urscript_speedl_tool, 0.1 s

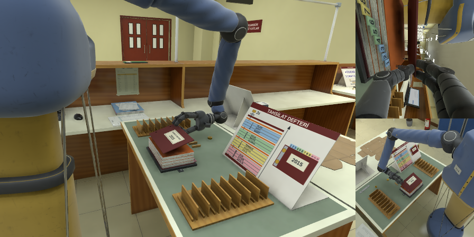R 8 406 1067, -92 6 -38, -7 -100 1, 0, tips 0 -11 176, 15 9 178, -15 10 178. Base. Camera 1333, 1 33 94, 100 -3 0

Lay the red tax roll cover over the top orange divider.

speedl(in_tool([-0.003, -0.053, -0.001, 0.00, 0.00, 0.00]), a=5)
rq_move(255)
set_thumb([0.000, 0.000, 0.000])
set_index([0.000, 0.000, 0.000])
set_middle([0.000, 0.000, 0.000])
set_base([0.000, 0.000, 0.00])
